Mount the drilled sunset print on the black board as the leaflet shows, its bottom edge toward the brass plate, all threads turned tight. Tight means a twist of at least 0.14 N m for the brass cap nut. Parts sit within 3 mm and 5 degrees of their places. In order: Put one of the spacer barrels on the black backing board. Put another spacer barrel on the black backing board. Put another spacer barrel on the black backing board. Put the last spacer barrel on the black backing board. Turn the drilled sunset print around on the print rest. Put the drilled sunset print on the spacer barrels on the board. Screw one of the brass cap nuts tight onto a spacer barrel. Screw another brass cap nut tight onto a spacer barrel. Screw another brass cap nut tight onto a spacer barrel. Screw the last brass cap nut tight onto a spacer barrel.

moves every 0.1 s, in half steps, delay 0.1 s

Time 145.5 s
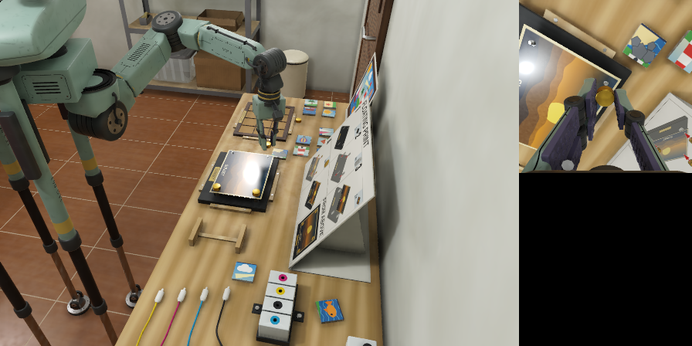C539 R506661498500600500594500535020e431597548

hold
R500500500500500500500
R500502500
R502514496
R502528492
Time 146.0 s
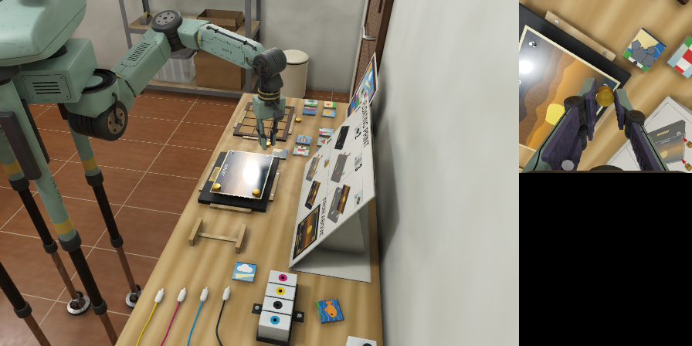C539 R506663497500600500593500536020e431597548

R502534492
R500532498
R500526500
R500520500
R500514500
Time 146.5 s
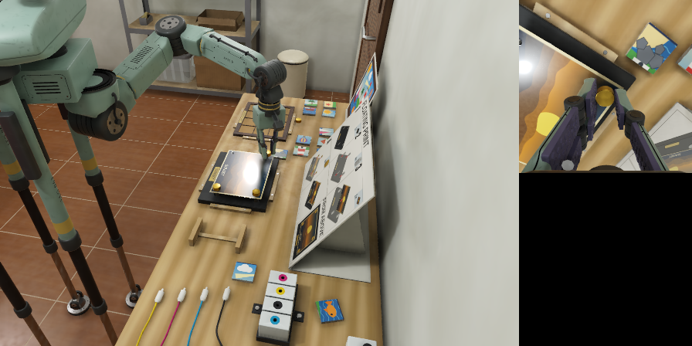C539 R506670496500600500593500536020e433600548

R500510500
hold
hold
R500504500500548500500e502510502
R500504500500598500500
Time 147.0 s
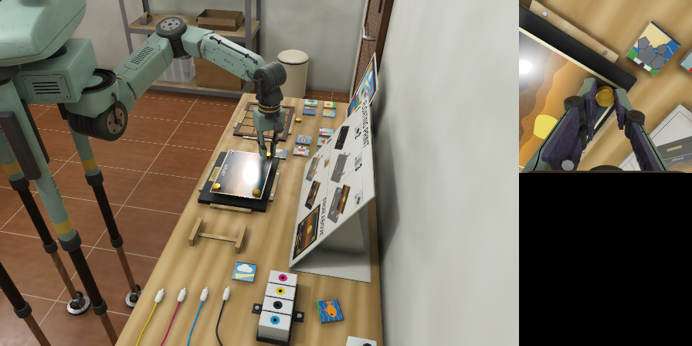C539 R506671496500600500595500533020e433601549

R500504500500622500500e504528506
R500504500500626500500
R500504500500624500500e502526506
R500504500500626500500
R500504502500626500500e502522504
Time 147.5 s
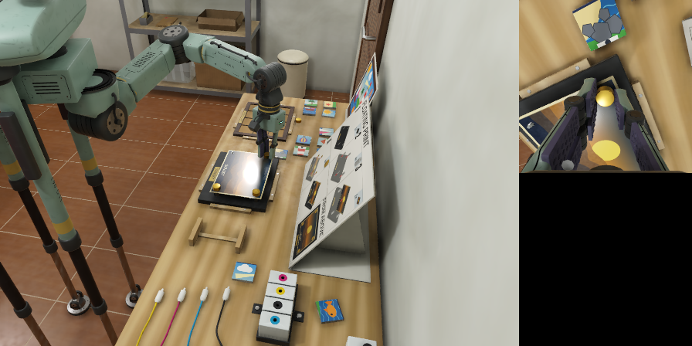C539 R506671496500600500573500432020e434608550

R500504502500624500500
R500504502500624500500e502524504
R500504502500626500500
R500504502500626500500e500520504
R500504502500622500500
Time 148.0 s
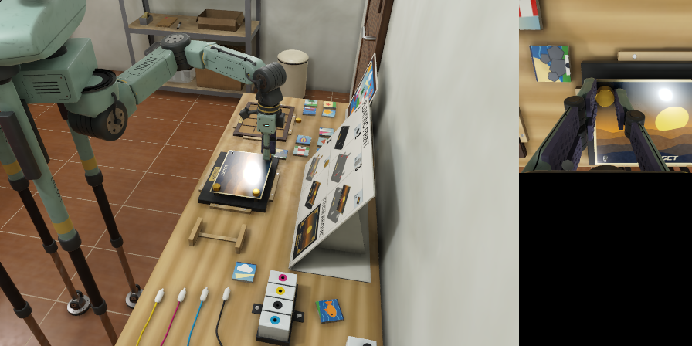C539 R506671496500600500470500405020e434614551

R500504502500626500500e498518504
R500504502500626500500
R500504502500624500500e500518502
R500502502500624500500
R500502502500626500500e502514500
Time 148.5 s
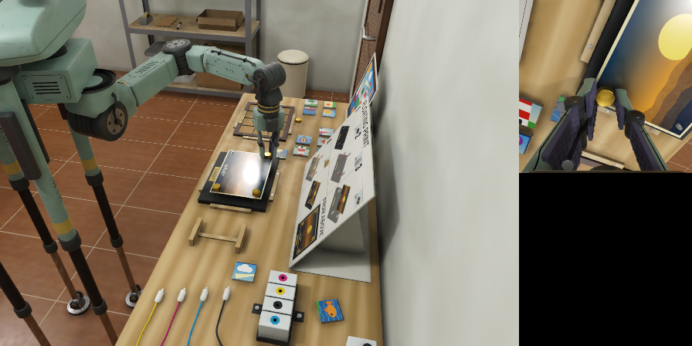C539 R506671496500600500401500484020e435619552

R500502502500626500500
R500502502500624500500e502514500
R500502502500624500500
R500502502500624500500e504510498
R500502500500622500500
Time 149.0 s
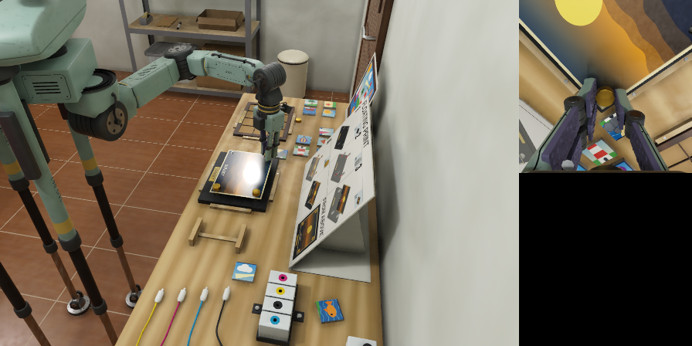C539 R506671497500600500454500589020e435623551

R500502500500622500500e502508500
R500502500500616500500
R500502502500590500500
R500502502500558500510e500506500
R500502502500526500500
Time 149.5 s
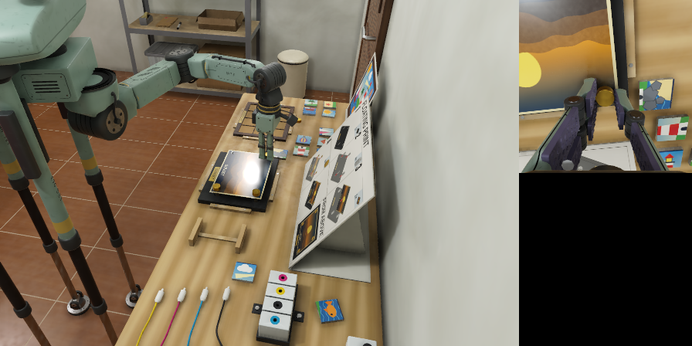C539 R506671496500600500536500593020e436625551

R500502502500496500500
R500502502500448502500e500496500
R500502502500402502500e498490502
R500500500500382500500
R500500500500376500500e498488500
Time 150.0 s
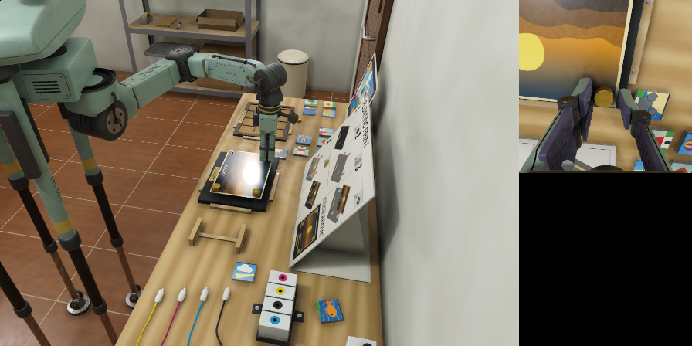C539 R506672497499600500497500600030e436624551

R498500500500378500500
R498500500500376500500e500486498
R500500498500376500500
R500500500500378500500e498486500
R500500500500380500500
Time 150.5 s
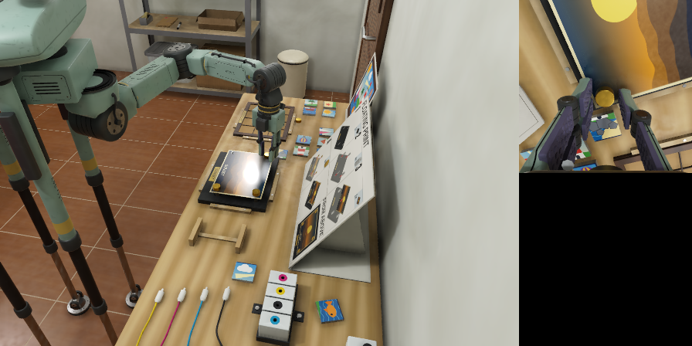C539 R506672497500600499409500541030e435622552

R500500500500378502500e500480498
R500502498500378502500
R500500498500376500500e500484498
R500500498500378500500
R500500500500378500500e498480498
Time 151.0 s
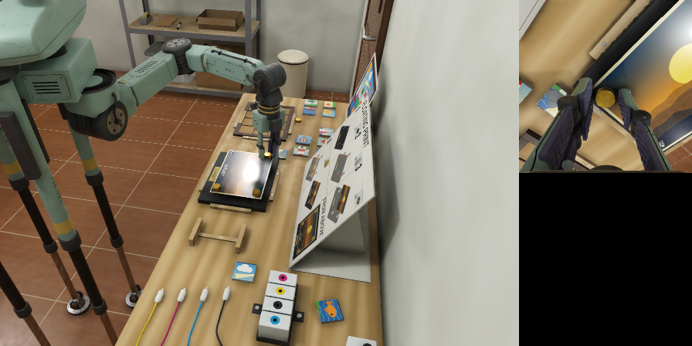C539 R506672496500600500422500437030e435618551

R500502500500378500500
R500500500500378500500e496476498
R500500500500378500500
R500500500500376502500e500478496
R500500500500376500500
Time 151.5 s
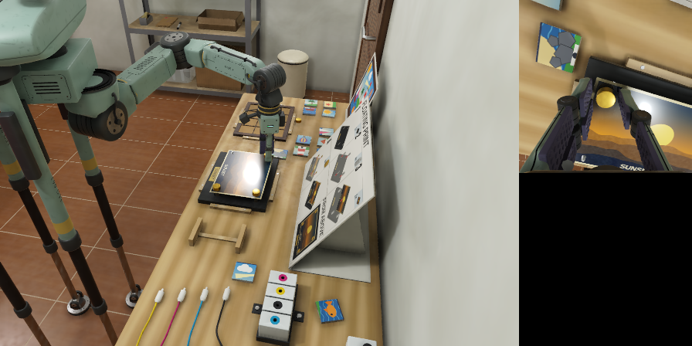C539 R506672496500600500521500402030e434613551

R502500500500376500500e498476496
R500500502500378500500
R500500500500378500500e498474494
R500500500500378500500
R500500500500386500482e498476494
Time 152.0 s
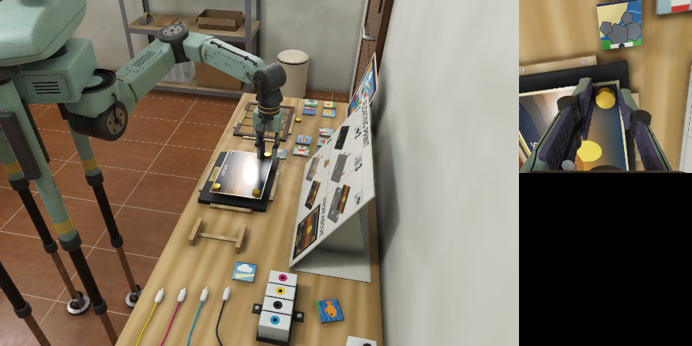C539 R506672496500600500597500477030e433607550

R500500500500424500500
R500500500500474500500
R500500500500540500500e500508502
R500500500500592500500
R500500500500616500500e502524506
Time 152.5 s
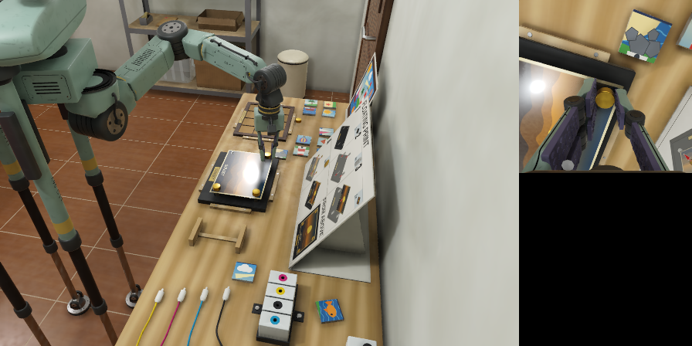C539 R506672496500600500600500500020e433604549

R500500500500620500500
R500500500500620500500e502520504
R500500500500620500500
R500500500500620500500e502522504
R500500500498618500500
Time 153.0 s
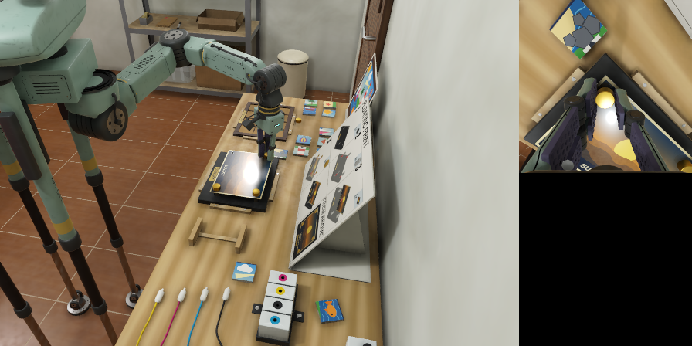C539 R506672496500600500547500411020e434611551

R500500502498620500500e502518502
R500500502500620500500
R500500502500620500500e504516500
R500500502500622500500
R500500502500622500500e500514502
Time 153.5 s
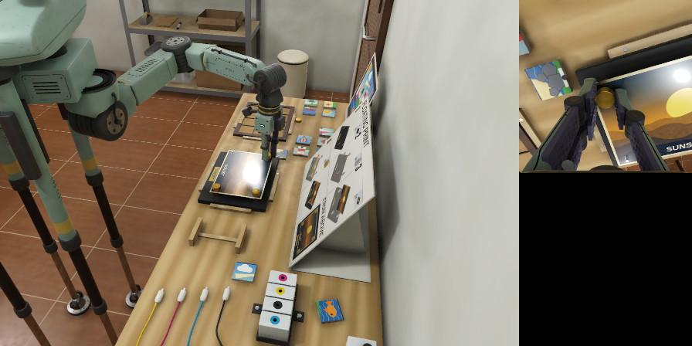C539 R506672496499600500443499418020e435616551

R500500502500618500490
R500500502500618500500e500514502
R500500502500618500500
R500500502498620500500e498508502
R500500502498622500500
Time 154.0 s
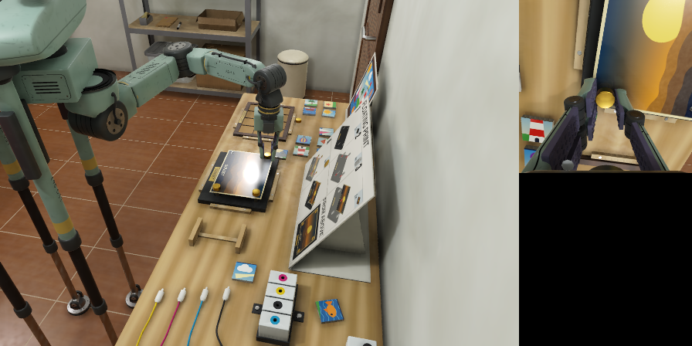C539 R506672496499600500401499513020e435620551

R500500502500618500500
R500500502500620498500e498512502
R500500502500622498500
R500500500500620500500e500508502
R500500500500618500500
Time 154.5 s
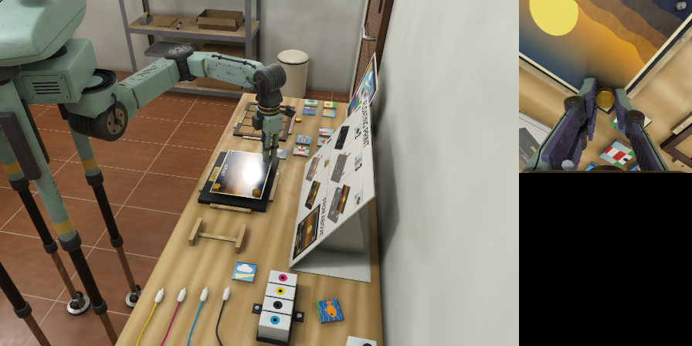C539 R506672497500600500465500594020e435624552

R500500500500616500500e498506502
R500500502500590500500
R500500502500558500500
R500500502500528500500
hold
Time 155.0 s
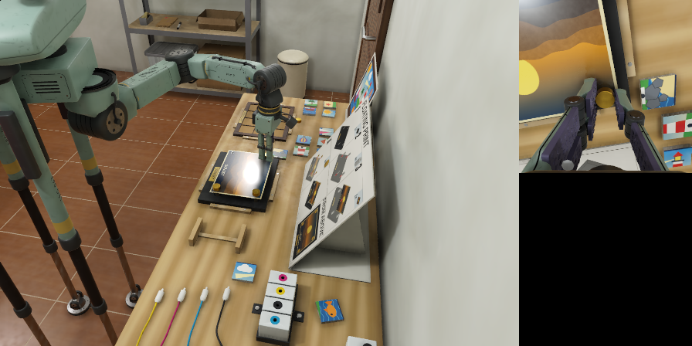C539 R506672496500600500542500591020e436625551

hold
R500500502500496500510
R500500502500486500500
R500500502500446500500e498492502
R500500502500404500500
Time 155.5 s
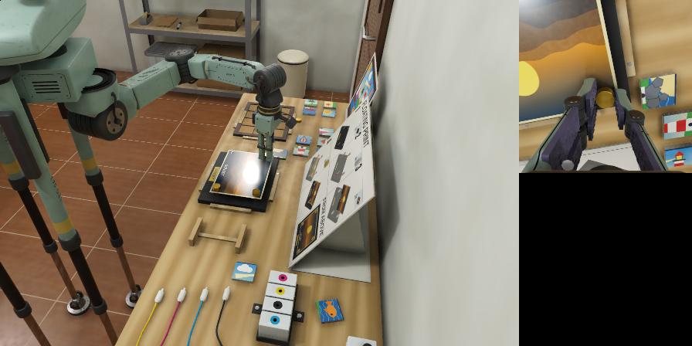C539 R506672496500600500529500596020e436625551

R500500502500380500500e496490502
R500500500500376500500
R498500498500378500500e498484500
R498500498500378500500
R500500500500376500500e498486500
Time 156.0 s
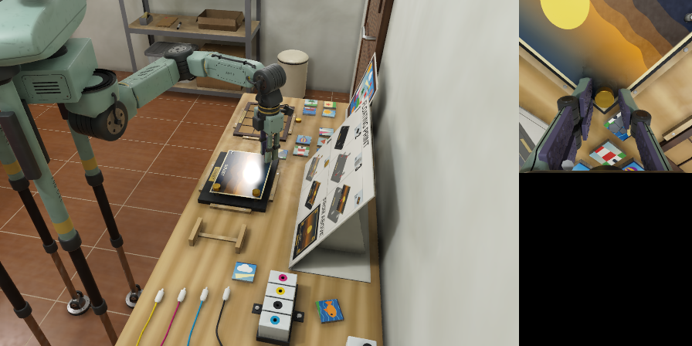C539 R506672497500600500427500569030e435622552

R500500500500378500500
R500498500500378500500e498486500
R500498498500376500500
R500500498500378500500e500482498
R500502498500380500500
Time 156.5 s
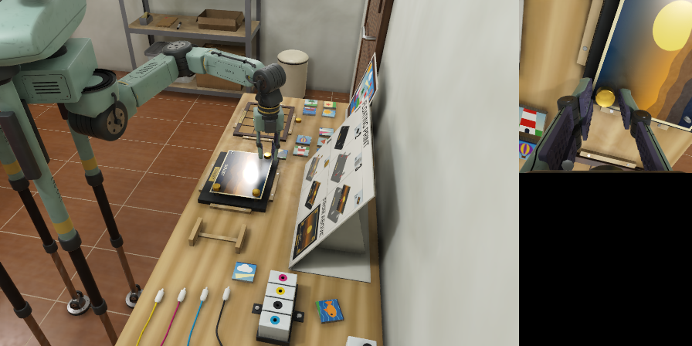C539 R506672497500600500403500476030e435620552

R500500500500378500500e496482500
R500500500498380500500
R500500500500376500500e498480498
R500498500500378500500
R502498500500378500500e498478498
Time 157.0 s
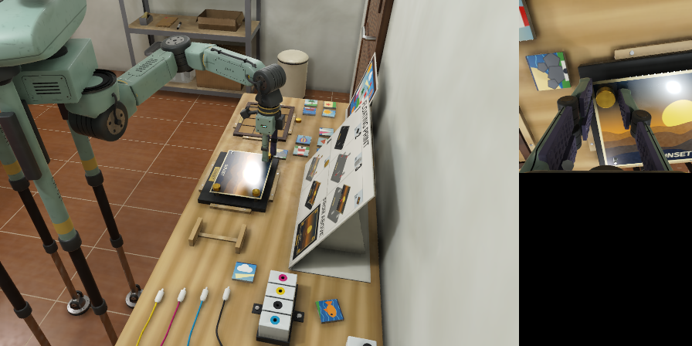C539 R506672496500600500478500402030e434616551

R500500500500378500500
R500500500500378500500e498476496
R500500500500378500500
R500500502500376500500e496474496
R500500500500378500500
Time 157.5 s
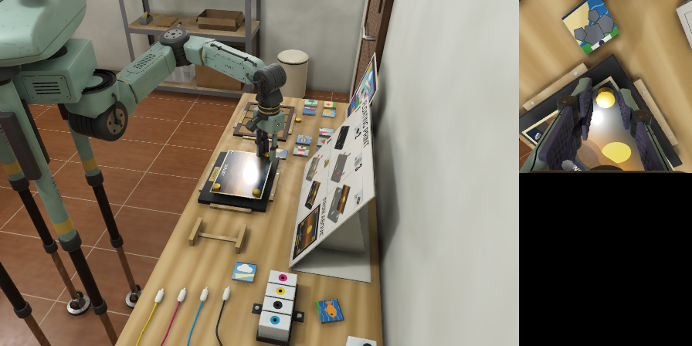C539 R506672496500600500578500438030e434610550

R500498500500380500500e496474496
R500500500500386500482
R500500502500422500500
R500500500498474500500e498492498
R502500500500540500500
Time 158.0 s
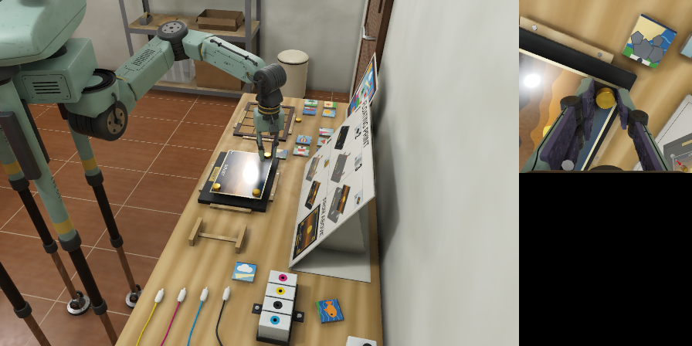C539 R506672497499600500598501521022e433605549

R500500500500592500500
R500500500500618500500e502526506
R500500500498620500500
R500500500500620500500e502520504
R500500500500620500500
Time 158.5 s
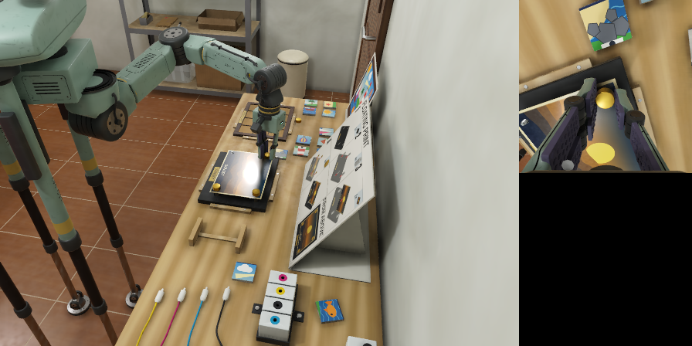C539 R506672497499600500580500440020e434609550

R498500500500622500500e498520506
R498500500498620500500
R498500500498618500500e502518502
R498500500500620500500
R498500502500620500500e500514502
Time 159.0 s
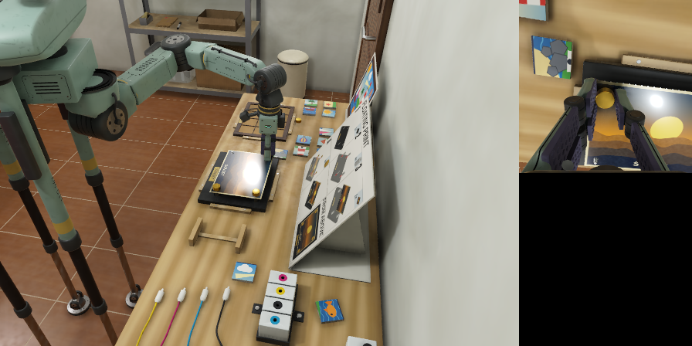C539 R506672496500600500483500402020e434615551

R498500502500620500500
R500500502500622500500e500514502
R500500502500618500500
R500500502500620500500e500514502
R500500502500622500500
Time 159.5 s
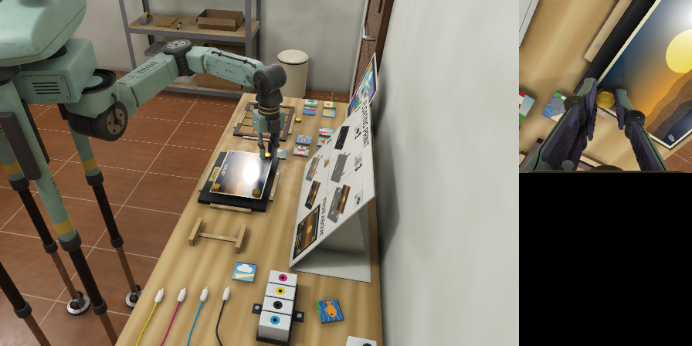C539 R506672496500600500405500470020e435619551

R500500502500620500500e498508502
R500500502500620500500
R500500502500620500500e502512500
R502500502500618500500
R502500502500622500500e500508502
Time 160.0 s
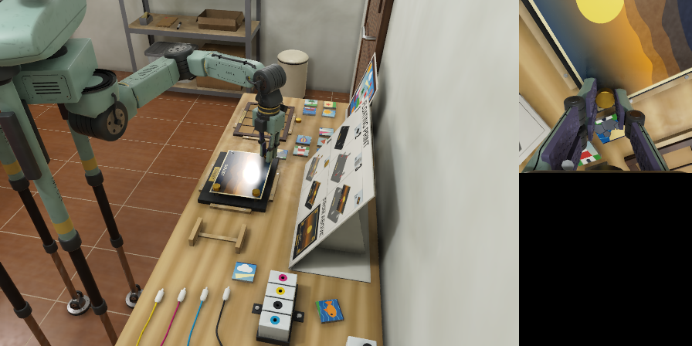C539 R506672496500600500429500570020e435623551

R502500502498620500500
R502500502498622500500e500506500
R502500502500614498500
R502500500500586498500
R502500500500556500510
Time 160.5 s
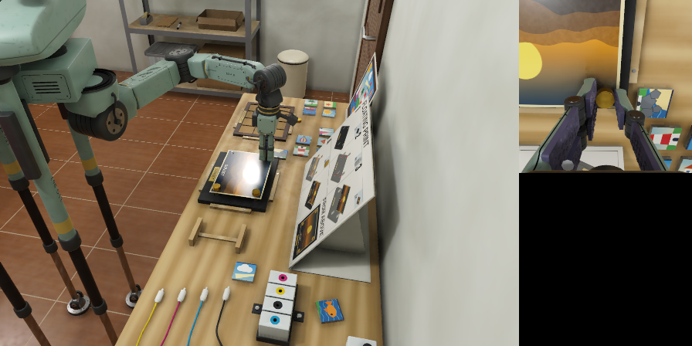C539 R506672497500600500526500597020e436625551

R502500500500526500500
R502500500500498500500e498494502
R500500500500448500500e496488502
R500500500500404500500
R498500500500380500500e496492502
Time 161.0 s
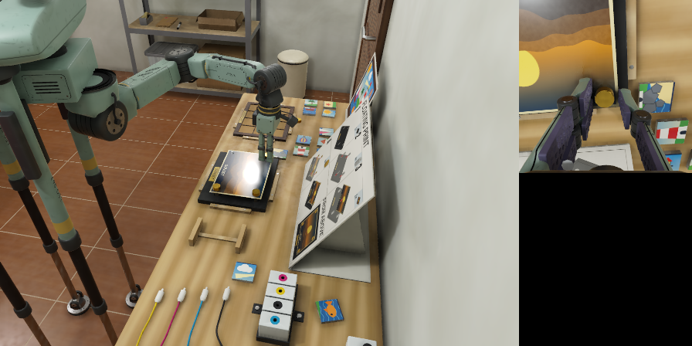C539 R506672497500600500519500598030e436625551

R500498500500378500500
R498500500500378500500e496490502
R500502500500378500500
R500500500500378500500e498486500
R500500498500376500500
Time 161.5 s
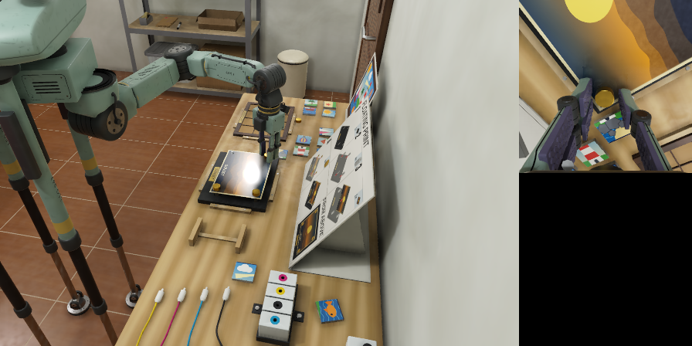C539 R506672497500600500415500552030e435622552

R500498500500376500500e500482498
R500498500500378500500
R500500500500378500500e500484498
R500500498500378502500
R500500500500378502500e500482498
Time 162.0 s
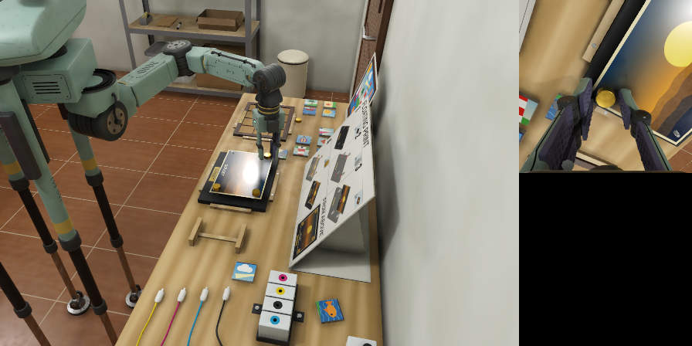C539 R506672497500600500411500455030e435619552

R500500500500378500500
R500500500500378500500e498480498
R500500500500378500500
R500500500500378500500e496478498
R500500500500378500500
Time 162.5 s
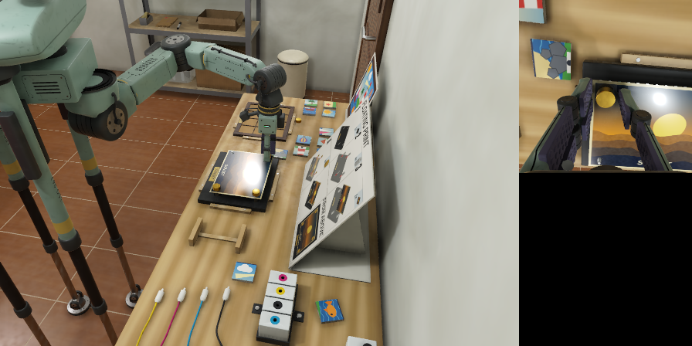C539 R506672496500600500501500400030e434615551

R500498500500378500500e496478498
R502498500500380500500
R500500500500376500500e498476496
R500500500500376500500
R500500500500378500500e498474494
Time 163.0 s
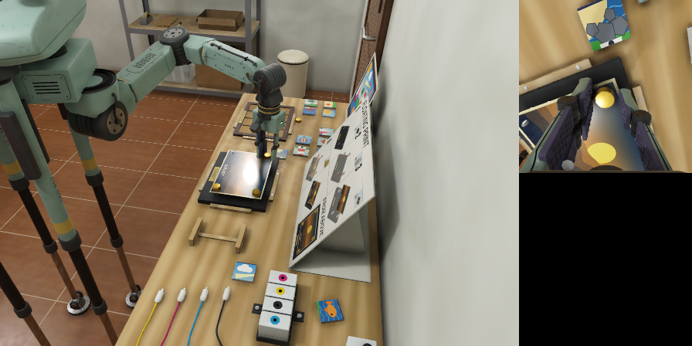C539 R506672496500600500590500456030e434609550

R500500502500386500500
R500500502500426500500
R500498500500470500500
hold
hold
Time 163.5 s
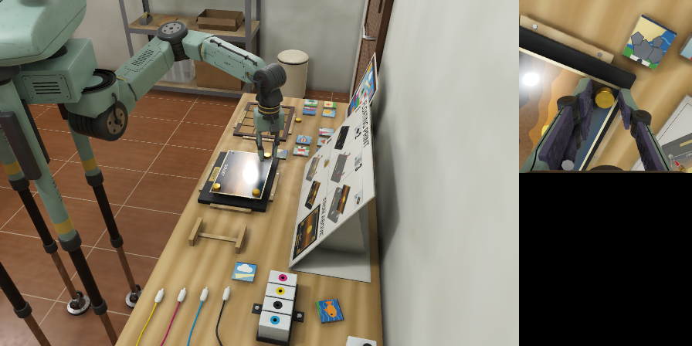C539 R506672497500600500598500521030e433605550

R500500500500500500482
R500500500500504500500
R500502500500544500500e500504502
R500502500500592500500
R500500500500614500500e504524504
R500500500500622500500
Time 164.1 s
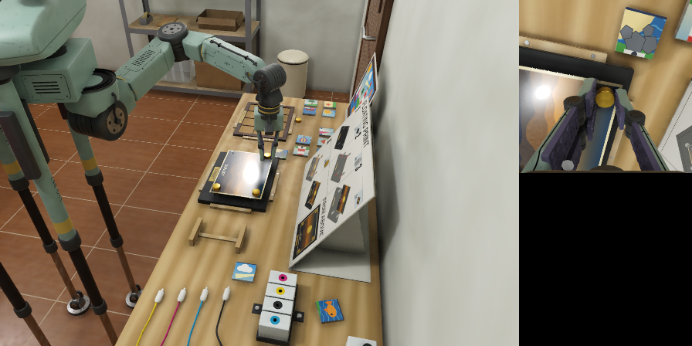C539 R506672496500600500599500490020e433606550

R500500500500622500500e502522504
R500500500500622500500
R500500500500620500500e502516502
R500500500500618500490
R500500500500620500500e502518502
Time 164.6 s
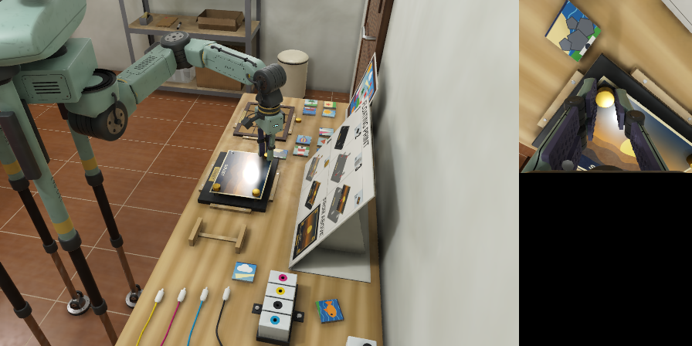C539 R506672496500600500537500407020e434613551

R500500500500620500500
R500500502500622500500e504518500
R500500502500620500500
R500500502500618500500e500514502
R500500502498622500500
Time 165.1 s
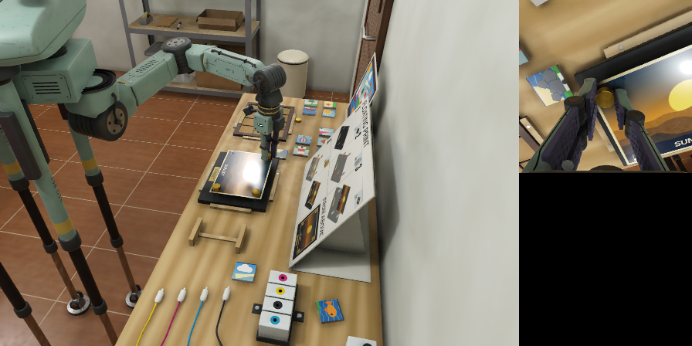C539 R506672496500600500435500424020e435618551

R500500502498620500500e502514500
R500500502500620500500
R500500502500620500500e504508498
R500500502500620500500
R500500502500620500500e504508498
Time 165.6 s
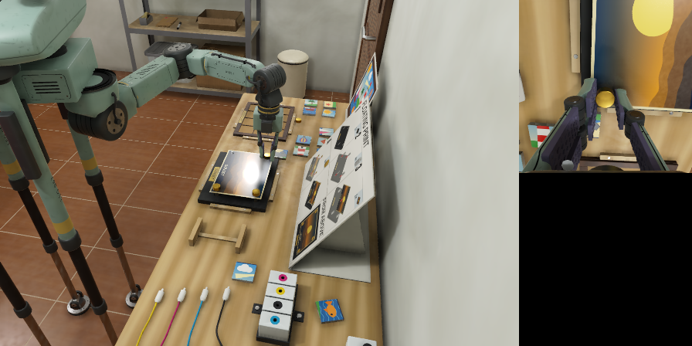C539 R506672496500600500403500523020e435622552

R502500502500620500500
R502500502500620500500e498508502
R502500502500622500500
R502500502500622498500e500508500
R502500502498614498500
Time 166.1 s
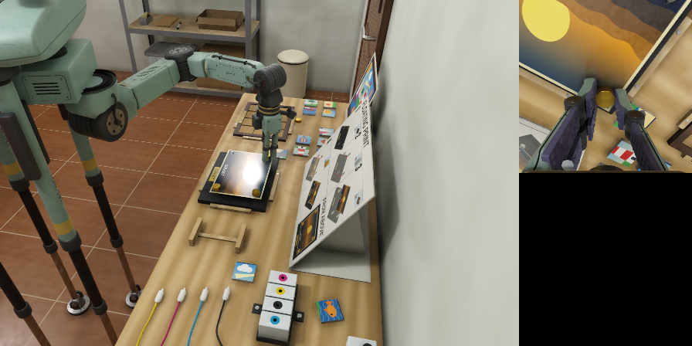C539 R506672497499600500476500597020e436624551

R502500500498590500500e500504502
R502500500500556500510
R500500500500526500500
R500500500500498500500
R500500500500448500500
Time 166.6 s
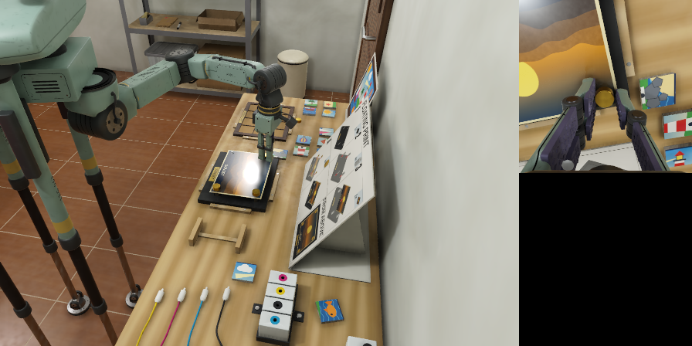C539 R506672497499600500542500591029e436626551

R500500500500404500500e496490502
R500500500500382500500
R500498500500378500500e496488502
R500496500500376500500
R498498500500378500500e498486500
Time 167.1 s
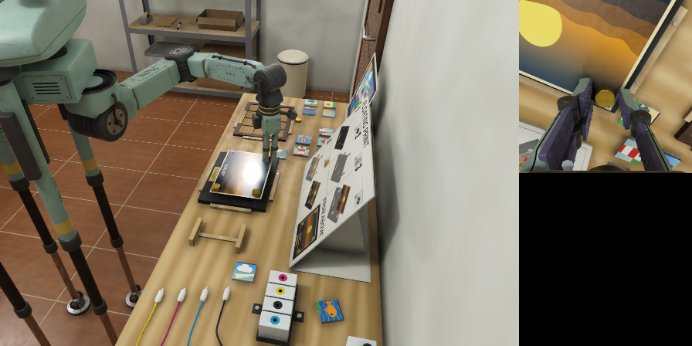C539 R506672497500600500464500593030e436624551

R498500500500376500500
R500500500500380500500e498488500
R500500500500376500500
R500498500500376502500e500480498
R500498498500378502500
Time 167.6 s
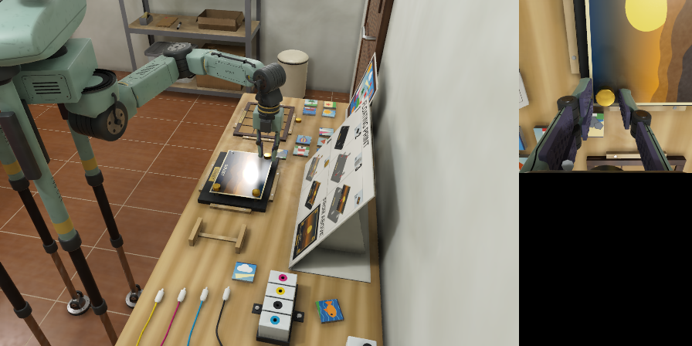C539 R506672497500600500400500509030e435621552

R500498498500376500500e500482498
R500500500500378500500
R500498502500378500500e498480498
R500500500500376500500
R500498498500376500500e496474498
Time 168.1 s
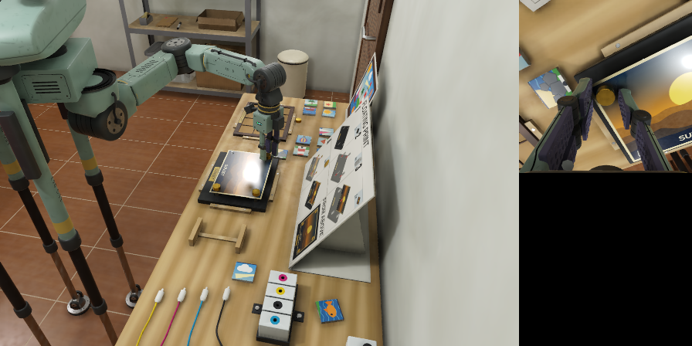C539 R506672497500600500447499415030e434617551

R500498500500376500500
R502498500500378500500
R500500500500376502500e500480496
R500500500500380500500
R502498500500380500500e496472496
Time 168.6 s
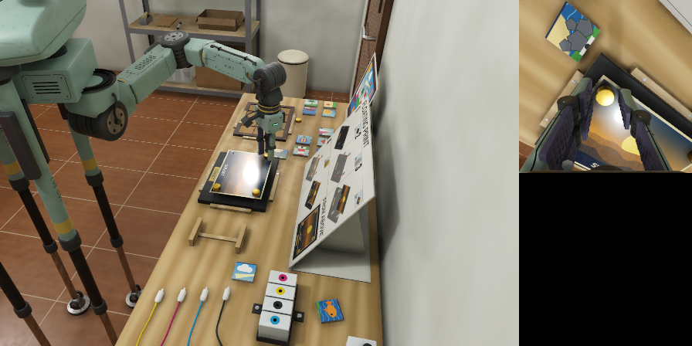C539 R506671496499600500554500416030e434611551

R500498500500378500500
R500498500500378500500e496470494
R500498500500384500479
R500498502500422500500
R500500502500476500500
